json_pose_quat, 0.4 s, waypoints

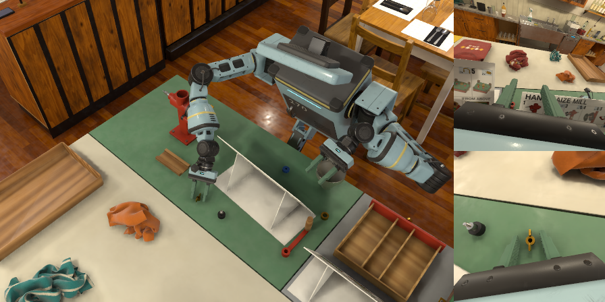R 670 -123 16, 61 29 -74, 43 -90 1, 41. L 504 279 364, 90 -17 -40, -18 -98 1, 49. Base. Camera 1333 642 1501, -48 -44 -76, -67 74 0
{"right": {"position": [0.670, -0.123, 0.016], "rotation": [0.078, -0.909, -0.209, -0.352], "gripper": 0.041}, "left": {"position": [0.504, 0.279, 0.364], "rotation": [0.056, 0.832, -0.073, 0.547], "gripper": 0.049}, "base": [0.000, 0.000, 0.000]}

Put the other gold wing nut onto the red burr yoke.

{"right": {"position": [0.670, -0.123, 0.015], "rotation": [0.078, -0.909, -0.208, -0.352], "gripper": 0.001}, "left": {"position": [0.504, 0.280, 0.364]}}
